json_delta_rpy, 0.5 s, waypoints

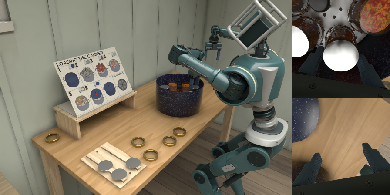R 440 -401 250, -1 0 -100, -75 -66 1, 80. L 383 -54 159, 0 1 -100, 0 -100 -1, 65. Base. Camera -249 1210 765, 56 -69 -45, -77 -64 1

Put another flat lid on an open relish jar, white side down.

{"right": {"position": {"x": 0.2, "y": 0.1, "z": 0.0}}, "left": {"position": {"x": 0.0, "y": 0.4, "z": -11.1}, "rotation": {"roll": 0.0, "pitch": -0.1, "yaw": 0.0}, "grip": 0.51}, "base": {"forward": 0.0, "left": 0.1, "turn_left": 0.0}}
